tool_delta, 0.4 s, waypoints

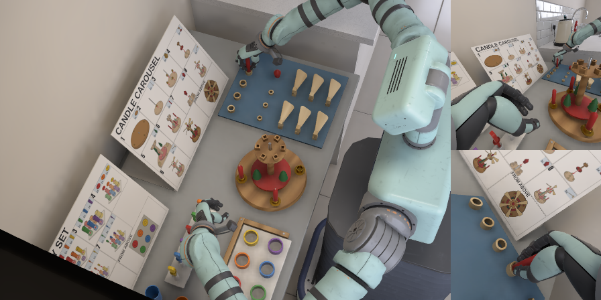R -49 1611 1128, 0 100 0, -99 0 10, 7, tips 13 30 105, 18 49 105, 3 50 105. L -121 1463 582, 50 79 36, 59 -1 -81, 16, tips 13 -25 105, 18 -54 105, 3 -53 105. Base. Camera 2453, -7 89 46, 100 8 0

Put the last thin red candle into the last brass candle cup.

R503497475501499500493t501509497i499493498m500497499 L499500500500500500501t500500500i500501500m500500500 B500500501
